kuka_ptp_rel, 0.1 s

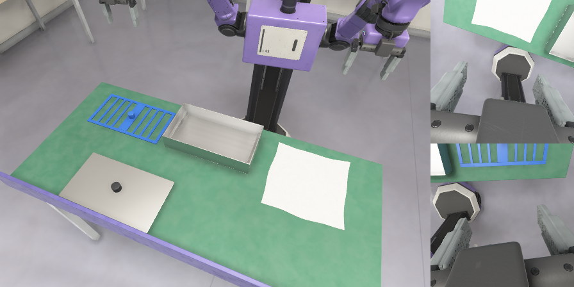R joints 151 11 -66 54 69 -129 -13, 388 -596 414, 0 0 -100, 0 -100 0, 94. L joints 145 5 25 33 43 -151 72, 550 222 457, 0 0 -100, 0 -100 0, 94. Torso joints 706. Base. Camera 1228 -58 923, -58 -13 -81, -22 98 1

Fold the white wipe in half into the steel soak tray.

R: PTP_REL {A1 0.20, A2 -0.19, A3 -0.15, A4 0.35, A5 -0.09, A6 0.14, A7 -0.26}
L: PTP_REL {A1 0.57, A2 0.23, A3 0.01, A4 0.88, A5 -0.62, A6 0.76, A7 -0.48}
SET_base({forward 25.7, left 0.0, turn_left 0.24})
